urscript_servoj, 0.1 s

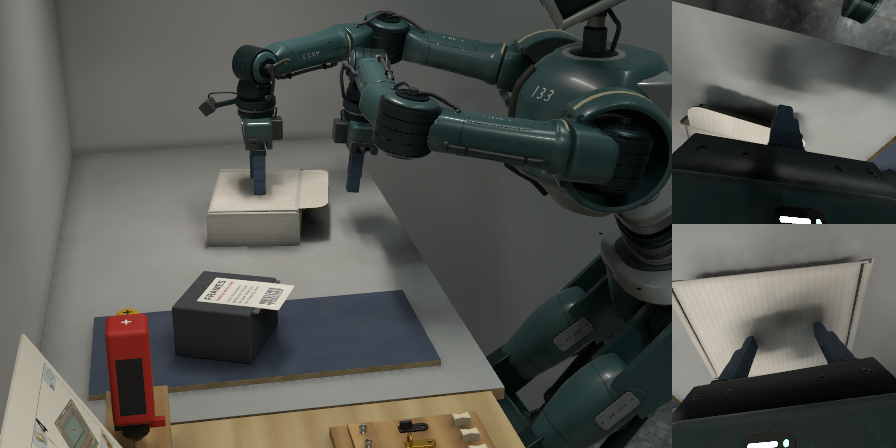R joints 103 16 -103 60 -75 88 36, 584 -107 874, 2 0 -100, 11 -99 0, 79. L joints 101 6 -89 93 93 -91 94, 417 -53 880, 13 1 -99, -12 99 -1, 0. Torso joints 244. Base. Camera 495 1671 1505, -3 -93 -38, -100 3 -1
servoj([1.7999, 0.2808, -1.7942, 1.0464, -1.3083, 1.5329, 0.6287]) # right
rq_move(71) # right
servoj([1.7562, 0.1075, -1.5598, 1.6210, 1.6297, -1.5954, 1.6338]) # left
rq_move(255) # left
set_torso([0.244])
set_base([0.000, 0.000, 0.0000])

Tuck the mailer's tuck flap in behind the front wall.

servoj([1.8020, 0.3299, -1.7955, 1.1558, -1.3130, 1.5213, 0.6343]) # right
rq_move(70) # right
servoj([1.7837, 0.0662, -1.5601, 1.6898, 1.5994, -1.5992, 1.7426]) # left
set_base([0.000, 0.000, 0.0002])
